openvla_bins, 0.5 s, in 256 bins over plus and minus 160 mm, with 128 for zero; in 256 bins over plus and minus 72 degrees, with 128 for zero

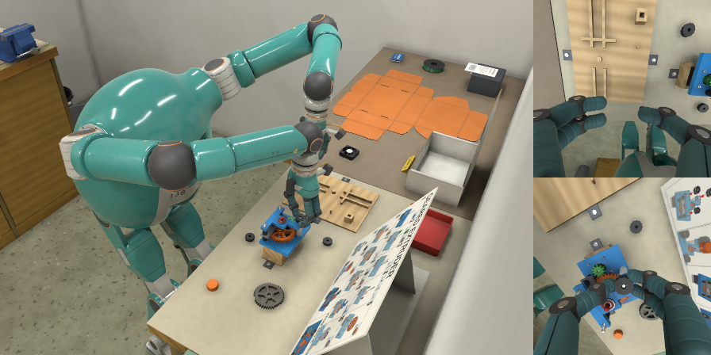R 83 95 1166, -1 77 64, 59 52 -62, 16, tips 0 -17 144, 12 15 146, -12 18 147. L 126 -42 1305, 0 77 63, -51 54 -66, 36, tips 0 27 129, 12 -25 131, -12 -26 130. Base. Camera 1783, 1 -77 -64

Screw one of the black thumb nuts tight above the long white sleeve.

128 128 128 128 128 128 50 128 123 129 128 133 128 128 133 128 128 128 128 128 128 128 73 128 128 128 128 128 128 128 128 128 128 128 128
